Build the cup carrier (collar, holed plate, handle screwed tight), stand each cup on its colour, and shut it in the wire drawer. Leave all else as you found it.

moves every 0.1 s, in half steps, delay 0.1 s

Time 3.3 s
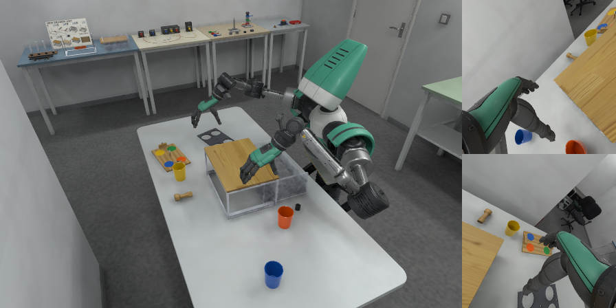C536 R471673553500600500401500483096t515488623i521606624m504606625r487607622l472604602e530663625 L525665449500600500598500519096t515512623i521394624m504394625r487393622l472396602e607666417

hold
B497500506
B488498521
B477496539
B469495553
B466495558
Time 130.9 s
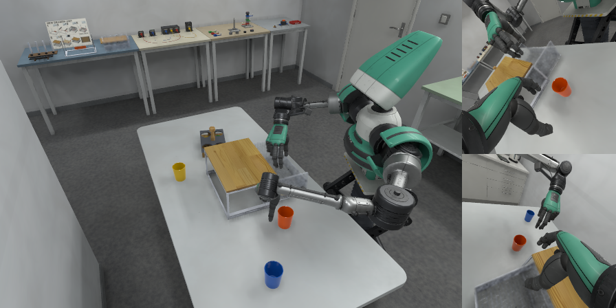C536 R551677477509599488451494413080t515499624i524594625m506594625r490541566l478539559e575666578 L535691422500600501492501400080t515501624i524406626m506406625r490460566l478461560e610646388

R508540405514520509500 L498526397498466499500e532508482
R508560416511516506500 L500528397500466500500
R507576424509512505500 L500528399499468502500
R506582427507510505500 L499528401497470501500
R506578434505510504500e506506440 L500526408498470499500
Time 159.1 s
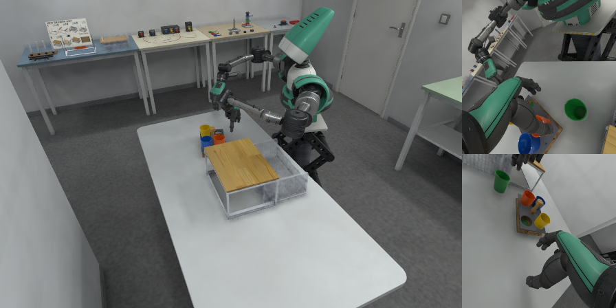C536 R482700653498600499459498409070t515504624i523589625m506589625r490541566l478539560e544653741 L508688569499600501456500410080t515501625i524406626m506406625r490460566l479461559e565648507

L541540471496542499500
L527556480496528499500
L515558489499516497500e503506499
L507550494
L501528498
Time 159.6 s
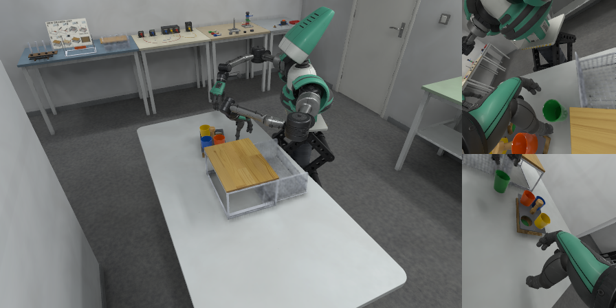C536 R482700653498600499459498409070t515504624i523589625m506589625r490541566l478539560e544653741 L515700564500600500436500423080t515501625i524406626m506406625r490460566l479461559e566651506

hold
hold
hold
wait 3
L500516504t500499500
L500532511t500496500i499502500m500502500r500500499
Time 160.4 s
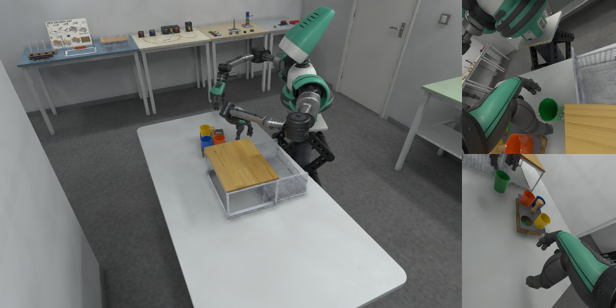C536 R482700653498600499459498409070t515504624i523589625m506589625r490541566l478539560e544653741 L515702564500600500436500423080t515501625i524406626m506406625r490460566l479461559e566651506

L499542508t500499500
L499544504t500499500i500501500
L500540500t500494500i500503500m500504500r500500499l500500499
L502530501t500499500i501500500m500501500r500500501l500500501
L502516501t500495500i500502500m500503500r500500499l500500499
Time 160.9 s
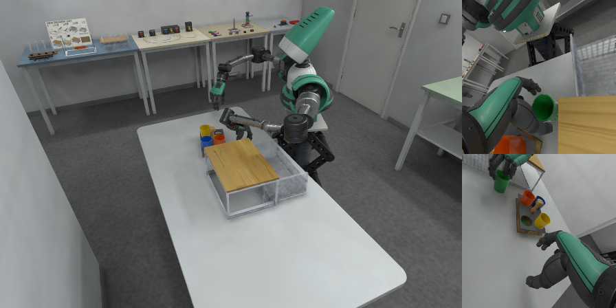C536 R482700653498600499459498409070t515504624i523589625m506589625r490541566l478539560e544653741 L515713566500600500436500423071t515495625i524409626m506410625r490460566l479461559e565654506

L500506500t500502500i500501500m500499500r500500501l500500501
Li500501500
Lm500499500
Lt500498500i500502500m500503500
Lt500497500i500504500m500505500
Lt500497500i500504500m500505500
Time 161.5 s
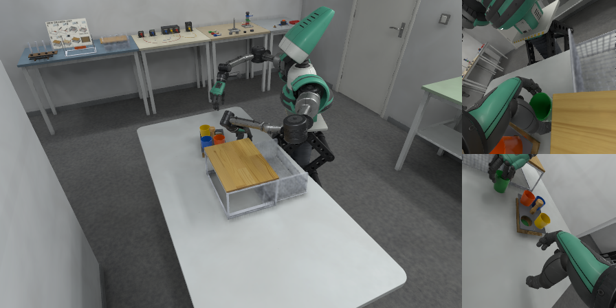C536 R482700653498600499459498409070t515504624i523589625m506589625r490541566l478539560e544653741 L515714566500600500436500423070t515496625i524411626m506411625r490460566l479461560e565654507

Lt500497500i500504500m500505500
Lt500497500i500504500m500505500
Lt500497500i500504500m500505500
Lt500497500i500505500m500505500
Lt500496500i500505500m500505500
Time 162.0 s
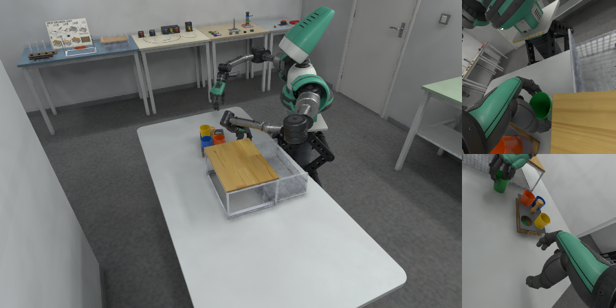C536 R482700653498600499459498409070t515504624i523589625m506589625r490541566l478539560e544653741 L515714565500600500436500423057t515491625i524418626m506420625r490460566l479461560e565654506

Lt500496500i500505500m500505500
Lt500501500i500505500m500505500
Lt500497500i500501500m500501500r500500499
Lt500491499i499502499m500502499r500500497l500500498
Lt500489499l501500497
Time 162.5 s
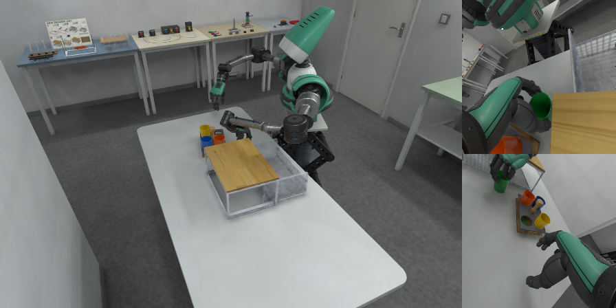C536 R482700653498600499459498409070t515504624i523589625m506589625r490541566l478539560e544653741 L515714565500600500436500423054t515491625i524421626m506423626r490460565l479461559e565654506

Lt500489499i499505499m500504499r500500497
Lt500491500i500506500m500506499r500500497l501499497
Lr500500497
Lr500500497l500500498
L500496500t501490499r500500497l500500498
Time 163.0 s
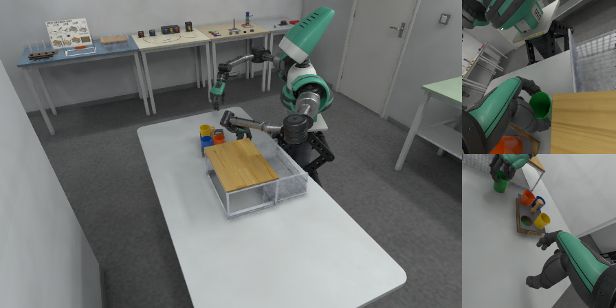C536 R482700653498600499459498409070t515504624i523589625m506589625r490541566l478539560e544653741 L515714565500600500436500423052t515490625i524422625m506423625r491460561l479460555e565654506

L499482504500498500500
L493466508499494502500m500504499r500499497l500499498
L481444521500486500500
L470426534500476500500e485478505
L465418542500470500500r499499499l500499498
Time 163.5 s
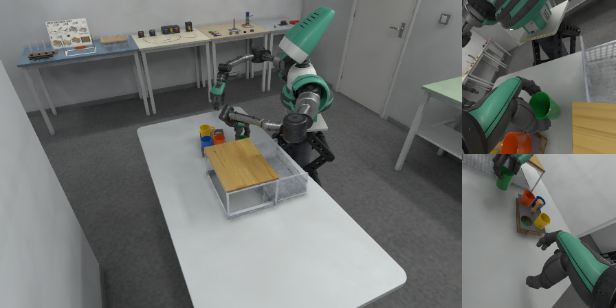C536 R482700653498600499459498409070t515504624i523589625m506589625r490541566l478539560e544653741 L510701571500600500447499415052t515490624i524421626m506423625r491459557l479459552e563651507

L462418545500466500500
L458432548500466500500
L458452550500466500500r500499499
L455472551502464501500
L454490553502464501500
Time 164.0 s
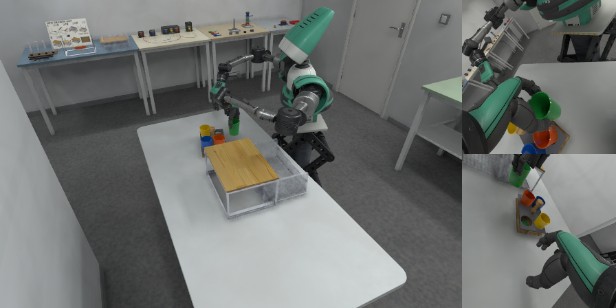C536 R482700653498600499459498409070t515504624i523589625m506589625r490541566l478539560e544653741 L499687582500600500473500404052t515490624i524421626m506423625r490458556l478458551e555647511

L454498553500462500500
L454502553500462500500e471488521
L452512553501464503500e470490523
L452522553501468503500e469492525
L455542551500472500500e466502528
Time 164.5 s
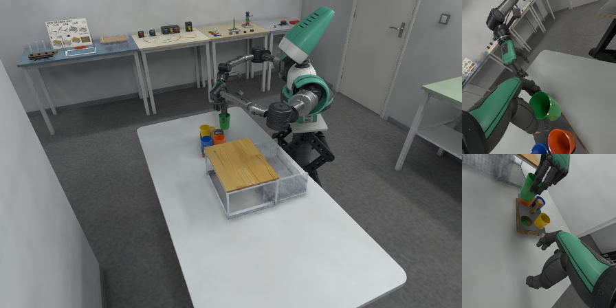C536 R482700653498600499459498409070t515504624i523589625m506589625r490541566l478539560e544653741 L487689597501600500506500400052t515490624i524421626m506423625r490458556l478458551e547645518

L458554548500476500500
L467554537499482502500
L477542526501490503500
L489524513501496503500
hold
